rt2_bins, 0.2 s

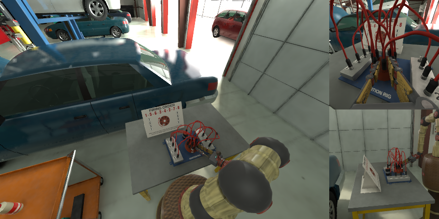R 357 -251 117, 89 36 -29, 37 -93 -1, 26. Base. Camera 51 160 1014, 66 -22 -71, -32 -95 0

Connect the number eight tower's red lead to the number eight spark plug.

0 117 122 132 127 130 128 205 128 128 128
